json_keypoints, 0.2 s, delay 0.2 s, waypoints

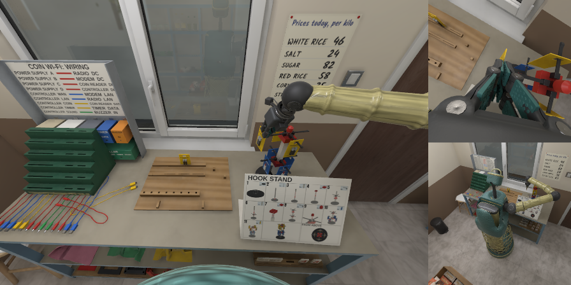R 697 -215 379, 46 12 -88, 21 -98 -2, 1. Base. Camera 135 0 773, 78 1 -63, 1 -100 0
{"arm": {"points": [641.6, -228.8, 484.7, 695.0, -204.3, 379.6, 699.5, -225.1, 379.1]}, "base": [0.0, 0.0, 0.000]}

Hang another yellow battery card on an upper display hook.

{"arm": {"points": [643.2, -236.1, 472.2, 696.7, -212.7, 366.9, 700.8, -232.3, 366.5]}, "base": [0.0, 0.1, 0.000]}
